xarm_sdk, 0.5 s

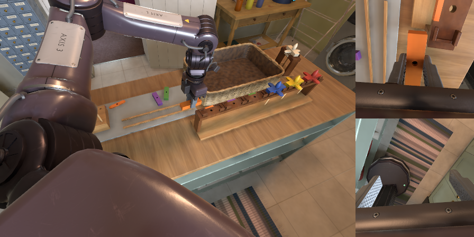R 496 -363 1176, 0 0 -100, 0 -100 0, 110. L 496 259 1051, -4 3 -100, -49 -87 0, 25. Base. Head 36 54. Camera 117 46 1541, 47 35 -81, 59 -80 0
right.set_servo_cartesian([495.5, -363.4, 1175.6, 179.9, 0.1, -0.1])
right.set_gripper_position(850)
left.set_servo_cartesian([496.4, 258.8, 1050.8, -179.9, 2.8, -29.2])
left.set_gripper_position(195)
base.move(0.0, 0.0, 0.0)
head.move(36.4, 54.2)

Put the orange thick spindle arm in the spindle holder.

right.set_servo_cartesian([495.7, -363.5, 1175.4, 180.0, 0.2, -0.1])
left.set_servo_cartesian([536.1, 180.3, 1054.6, -180.1, 3.2, -32.5])
left.set_gripper_position(1)
base.move(0.0, -0.1, 0.0)
